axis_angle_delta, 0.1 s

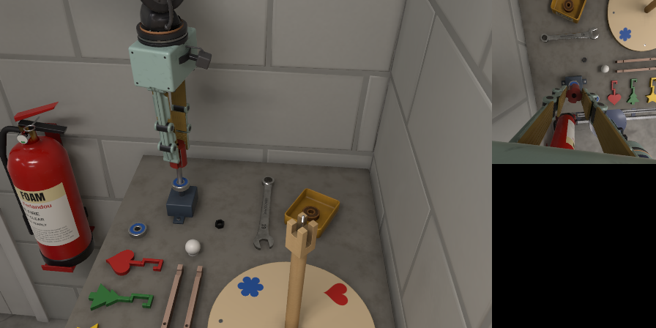R 691 398 180, 0 0 -100, -21 -98 0, 39. Base. Camera 925 -375 756, -9 78 -62, 99 11 0

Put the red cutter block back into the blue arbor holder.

position: -0.1 0.0 -1.6; rotation: 0.13 0.00 -0.99 0.1; gripper: 2.9
base: 0.0 0.0 0.0
